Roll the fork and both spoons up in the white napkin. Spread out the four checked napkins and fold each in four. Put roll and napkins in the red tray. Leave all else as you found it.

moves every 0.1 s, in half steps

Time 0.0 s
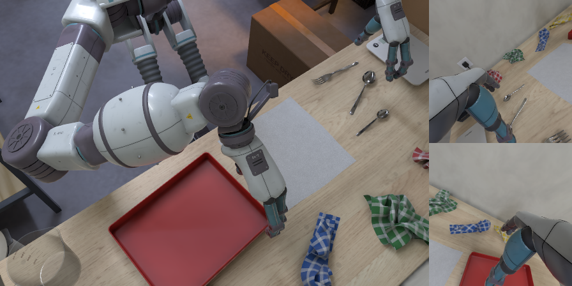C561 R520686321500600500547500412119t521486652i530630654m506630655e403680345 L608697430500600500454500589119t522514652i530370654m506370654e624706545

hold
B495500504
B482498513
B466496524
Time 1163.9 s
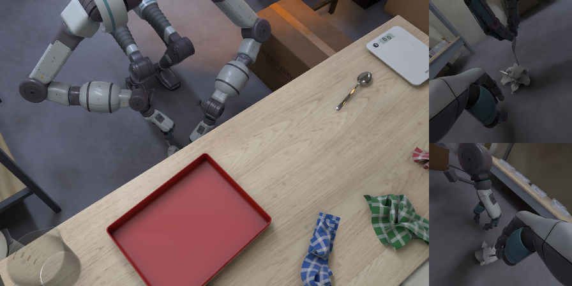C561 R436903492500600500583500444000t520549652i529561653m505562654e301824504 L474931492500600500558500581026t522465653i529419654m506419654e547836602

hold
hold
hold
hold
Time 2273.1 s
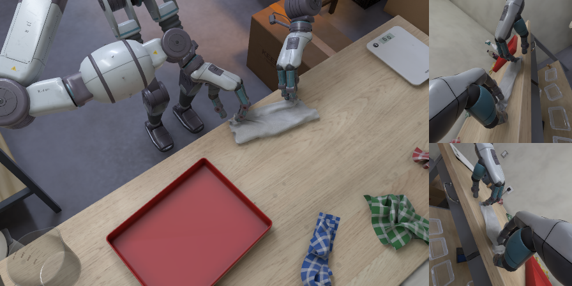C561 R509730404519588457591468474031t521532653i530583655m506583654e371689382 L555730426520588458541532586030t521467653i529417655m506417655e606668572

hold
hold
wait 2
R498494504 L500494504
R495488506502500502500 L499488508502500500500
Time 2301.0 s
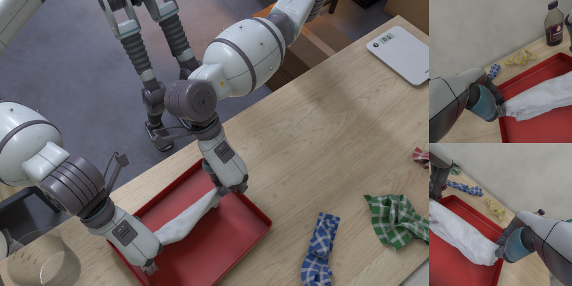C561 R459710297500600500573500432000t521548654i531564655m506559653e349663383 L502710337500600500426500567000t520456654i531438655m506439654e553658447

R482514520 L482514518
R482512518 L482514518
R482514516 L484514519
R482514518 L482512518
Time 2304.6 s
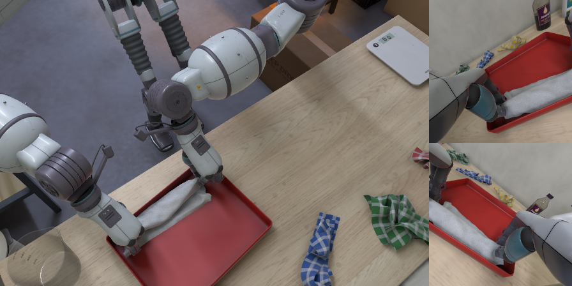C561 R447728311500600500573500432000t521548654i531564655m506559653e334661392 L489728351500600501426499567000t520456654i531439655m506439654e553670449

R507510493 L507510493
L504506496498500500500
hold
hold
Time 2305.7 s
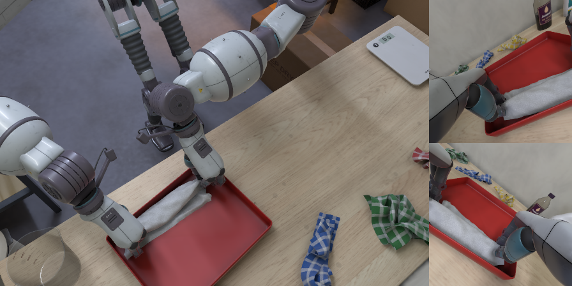C561 R448729310500600500573500432000t521548654i531564655m506559653e335662392 L490729350500600500426500567000t520456654i531439655m506439654e553670450

R502496498506502505500 L505492494506502505500
R504494496507502507500 L507490493507504507500
R504496496507504507500 L509492491507504507500
R504498496507504507500 L509494491507502507500e502490500
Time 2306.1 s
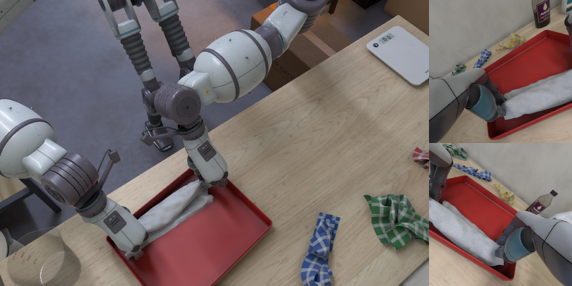C561 R448728310495600505571507430000t521548654i531564655m506559653e338663390 L491727349495600506427493568000t520456654i531439655m506439654e553670450

R502498496507502507500 L507500493505502507500
R504500496505502507500 L507504491505502507500
R504506496506502505500 L507508493506502505500
R503506494504502504500 L507506493504502504500
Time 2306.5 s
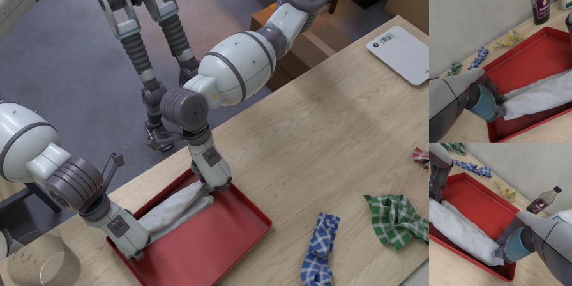C561 R449728309492599510570512429000t521548654i531564655m506559653e341664388 L493728347492599510429487569000t520456654i531439655m506439654e553669449

R502506496 L505508494
R502504500502500502500
L500502500500500500500
hold
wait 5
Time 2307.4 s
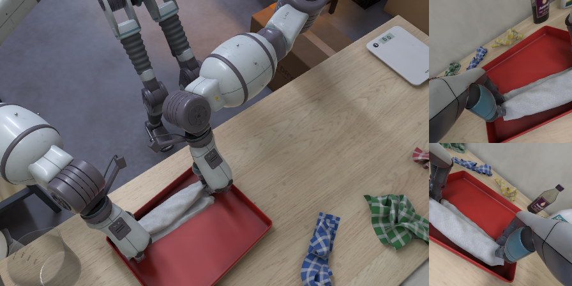C561 R449729309491599510569514429000t521548654i531564655m506559653e343665387 L493729347491599511429486569000t520456654i531439655m506439654e553670450

hold
L498500502
R498500502500498500500 L495500506500498500500
R498500504 L493502507500496500500
R495500506500496500500 L493502509500496500500
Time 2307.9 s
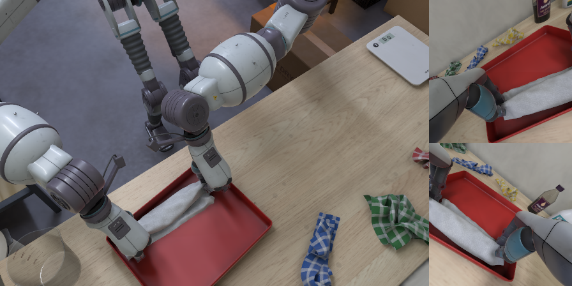C561 R448729309490599510570514430000t521548654i531564655m506559653e342664387 L492729347491599510428486568000t520456654i531439655m506439654e553670450

L491502507
R498502504500496500500 L493500505502498500500
L498500504502498500500
hold
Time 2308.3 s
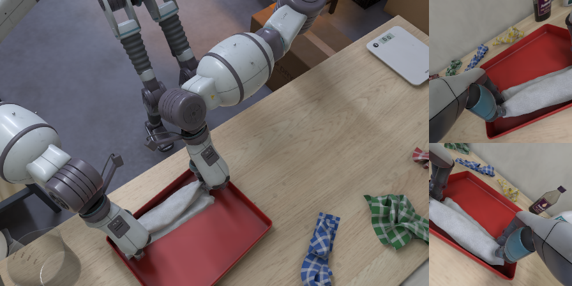C561 R448729310490599510572514432000t521548654i531564655m506559653e342664388 L491729349490599511427486567000t520456654i531439655m506439654e552671450

L500500500
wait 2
Rt504535484i497475488m501493496 Lm500509495
Rt503524490i498486494m500500498 Lt504474490i498512494m500502497
Rt501503497i499505500m500512501 Lt502494497i499494500m500490500
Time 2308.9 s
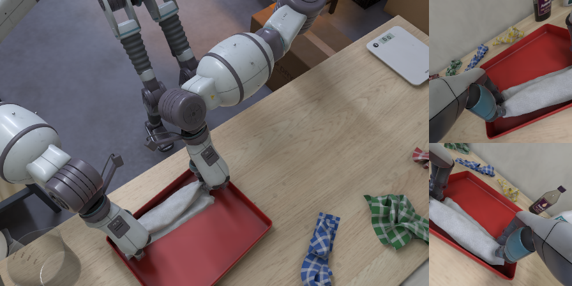C561 R448729310490599510572514432000t521548654i531565656m506560653e342664388 L491729349490599511427486567000t520456654i531438655m506438653e552671449

Rt500489500i499507498m500515501 Lt502506499i499484500m500486500
Rt501486500i499513498m500518502 Lt501510500i499486499m500484501
Rt501486501i499515499m500511501 Lt501512501i499487499
Rt500495500i500509501m500505501 Lt500505501i500495500m500495501
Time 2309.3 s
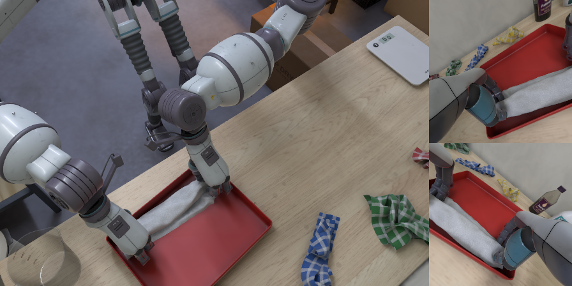C561 R448729310490599510572514432024t522536653i529580654m506580654e342664388 L491729349490599511427486567023t522464653i530420654m506420654e552671449

Ri500502501 Lt500501500m500500501
Rt500501500m500499500 Lt500499500i500501500m500501500
Li500501500
Ri500499500
Rt500501500
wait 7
R498492500498500498500 L500492500498500498500
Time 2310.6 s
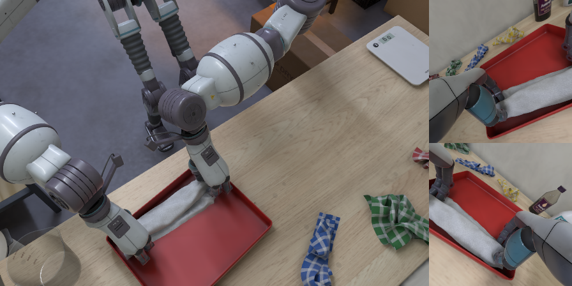C561 R448729310490599510572514432022t522537653i530579655m506579654e342664388 L491729349490599511427486567022t522464653i530421654m506421654e552671449

R498484500 L502484500496500498500
R498476500496500498500 L502476500496500498500
R498472498496500496500e490484503 L502472502496500496500
R498468498496500496500 L500470502496500496500e504478496
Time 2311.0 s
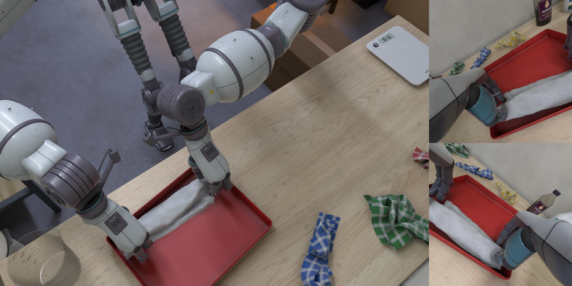C561 R448725310492599508572511432022t522537653i530579655m506579654e340662388 L492725349493599508427489567022t522464653i530421654m506421654e553669449

R498470498496500496500 L502470500496500496500e506476499
R500476498496500496500 L502474500496500498500
R500482498 L502482500498500498500
R500490500
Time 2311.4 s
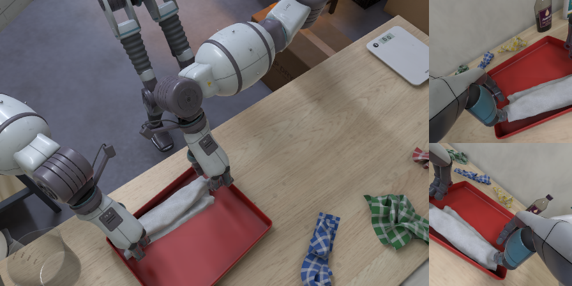C561 R448720309495600505572507431022t522537653i530579655m506579654e338660389 L492720349495600506427492568022t522464653i530421654m506421654e554665449

R498496500498500500500
L500500500
hold
hold
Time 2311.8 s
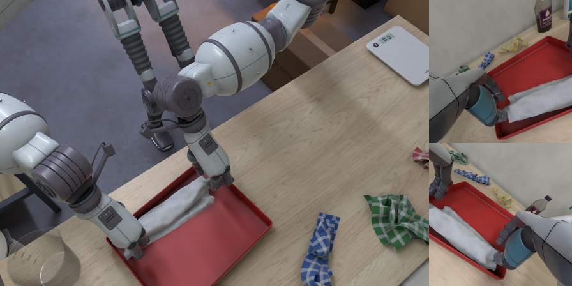C561 R447719309495600504572507431022t522537653i530579655m506579654e338660389 L492719349495600506427493568022t522464653i530421654m506421654e554665449

hold
R508474499498502498500t500496500i500504500m500504500 L513476511496502498500t500501500i500499500m500499500
R516446498496504496500t500492500i500508500m500507500 L528452523494506495500
R528426499493506493500t500492500i500508500m500508500 L545432532493508493500e555460531
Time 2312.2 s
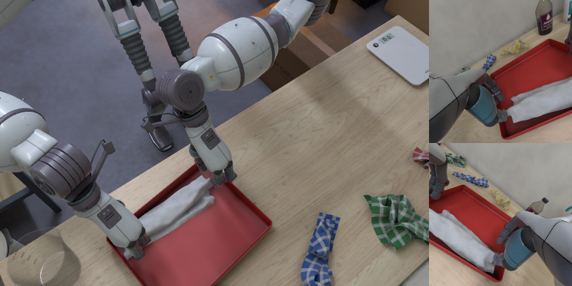C561 R448716308496600504572505431026t521535653i530581655m506581654e338659389 L494716350497600504427495568023t522464653i530420654m506420654e558662451

R536432501493506493500 L551432539492508495500e561458538
R542456498496506496500 L553442537496508498500
R547482494498506500500t500499500 L553460535498506500500
R557500493500506500500 L553470533498504504500
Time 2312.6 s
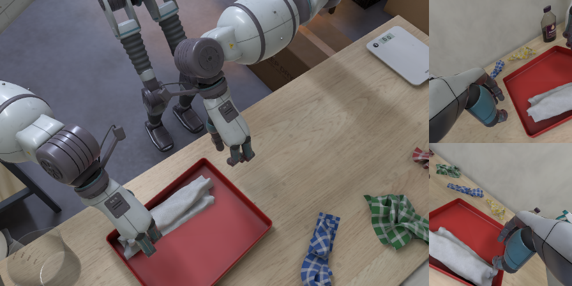C561 R458704308500600500568500427039t521528653i530588655m506588654e342659386 L506702359500600499432500573024t521464653i530420654m506420654e570656460

R567502494500508500500 L553474535495504506500
R579500495500508500500 L555476537495504510500e557498560
R585498498498508502500 L555476539493504511500e560498568
R591500498498508500500 L557478539491502511500e559504574
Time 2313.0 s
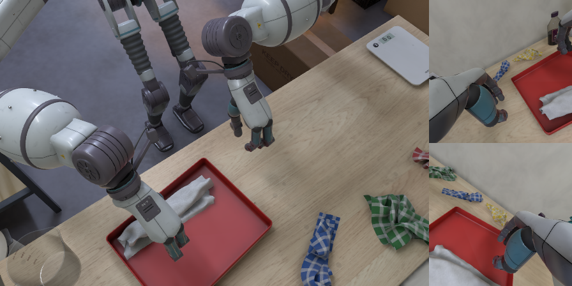C561 R473704307500600500564500423039t521528653i530588655m506588654e355663380 L517697366494600495434500575024t521464653i530420654m506420654e583656472

R595502497498508500500 L557482539489502513500e559510580
R599500497500508500500e587510470 L559484540489502515500
R601500497500508500500e591506472 L560486542486502517500
R599498497498508500500 L560484542486502517500
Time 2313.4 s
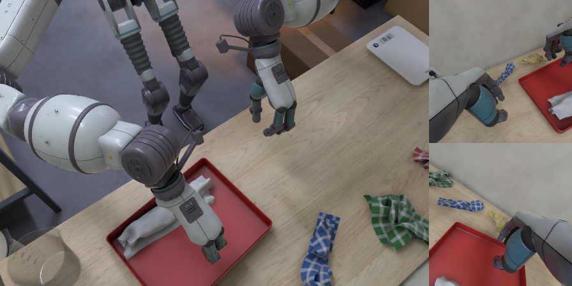C561 R493704306500600501559500419039t521528653i530588655m506588654e374665373 L528693374484598486435500576024t521464653i530420654m506420654e595658490

R597502499498508500500 L560486542486502517500
R591500498498508500500 L558488542486502517500
R587500496498508500500 L560488542486502517500
R581500498498508500500 L560488542484502519500e530516603
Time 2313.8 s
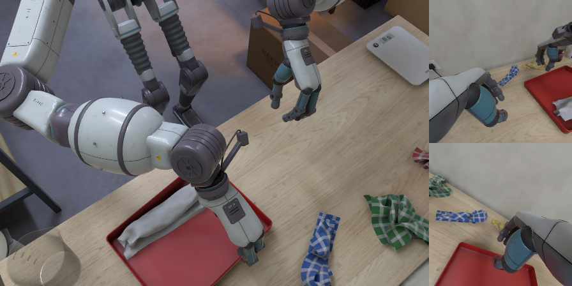C561 R513704305500600500554500416039t521528653i530588655m506588654e393667370 L540690382472593477436500577024t522464653i530420654m506420654e603663510

R576502499498508500500 L564488542484500519500e528512607
R574506499498508500500 L570488545484500521500e524514613
R575514497500506500500 L574490547482500524500e517516620
R575518497500506500500 L578490550477500526500e512514628
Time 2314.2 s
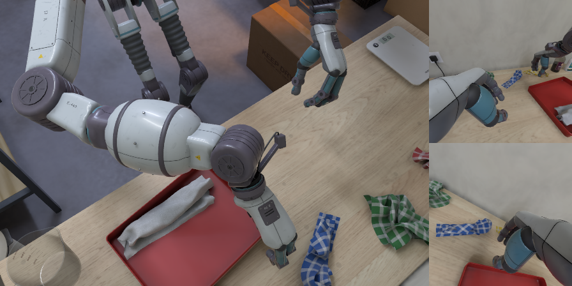C561 R529706304500600501550501413039t521528653i530588655m506588654e409668369 L554687391459585466436500577024t522464653i530420654m506420654e608666533

R575520497498508500500 L582490550477500528500e506510627
R574526499498508500500 L584492550475500530500e499506620
R572526499498506500500 L582492548475500530500
R566530498498506500500 L578496546477500530500
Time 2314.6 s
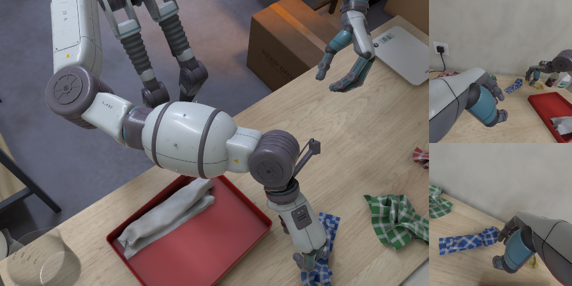C561 R544710304500600501545501411039t521528653i530588655m506588654e426668371 L570685400443568453436500577024t522464653i530420654m506420654e608667558

R560530498498506500500 L574496541477500528500
R553526497498506500500e559498514 L565496538477500526500
R546524498498504500500 L557498534482500522500
R536518499498504500500 L548500527484498519500
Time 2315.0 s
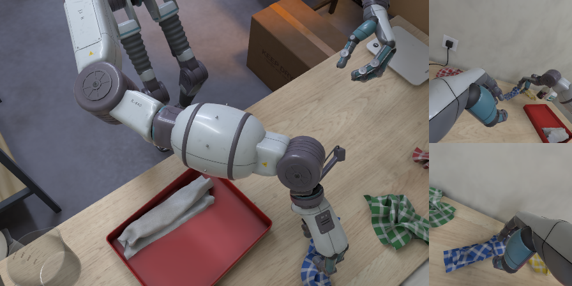C561 R556716303499600500542500409039t521528653i530588655m506588654e440668375 L584683408432549445437500577024t522464653i530420654m506420654e606667574

R526514500 L535498517489498515500
R512508499 L519502510493500507500
hold
hold
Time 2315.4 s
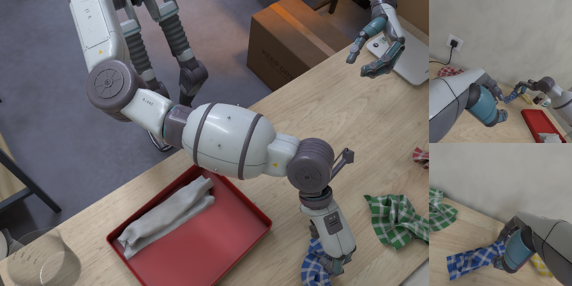C561 R560718303499600500541500409039t521528653i530588655m506588654e444669376 L589682410430541442436500577024t522464653i530420654m506420654e605669577

hold
R502512500
R504526500
R504538502
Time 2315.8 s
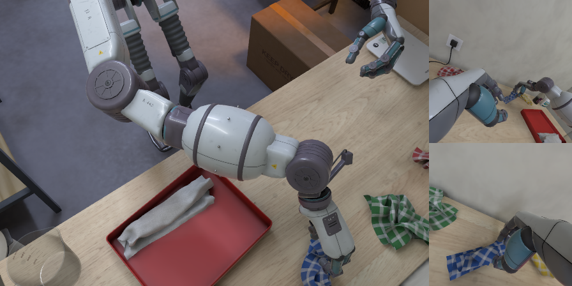C561 R560721303499600500541500409039t521528653i530588655m506588654e444670377 L589682410430541442436500577024t522464653i530420654m506420654e605669577

R504542502
R502538502
R502528502
R502514500
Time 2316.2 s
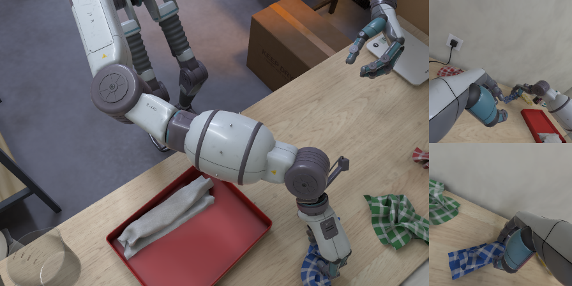C561 R560728304499600500541500409039t521528653i530588655m506588654e445674378 L589682410430541442436500577024t522464653i530420654m506420654e605669577

hold
R500500500
hold
Rt500501500i500498500m500499500
Rt500504500i500495500m500495500
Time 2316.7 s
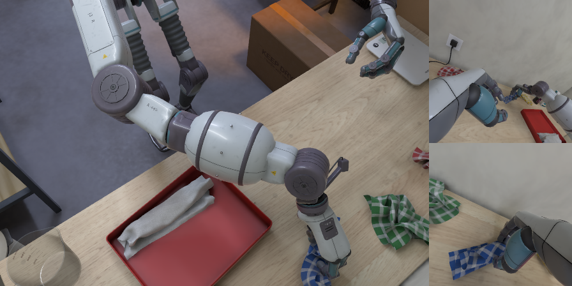C561 R560729304500600500541500409039t521528653i530587655m506588654e445674378 L589682410430541442436500577024t522464653i530420654m506420654e605669577

Ri500495500
Rt500504500i500495500m500495500
Rt500503500i500495500m500495500
Rt500503500i500495500m500495500
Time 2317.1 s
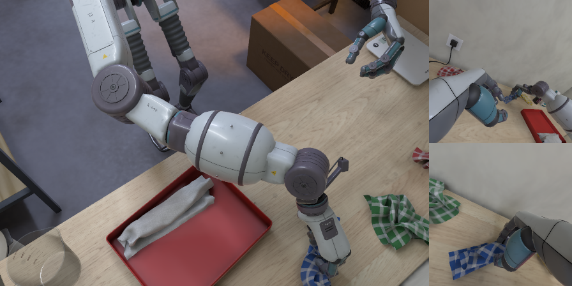C561 R560729304500600500541500409028t522533653i530581655m506581654e445674378 L589682410430541442436500577024t522464653i530420654m506420654e605669577

Rt500503500i500494500m500495500
Rt500503500i500494500m500495500
Rt500504500i500494500m500495500
Rt500504500i500494500m500495500
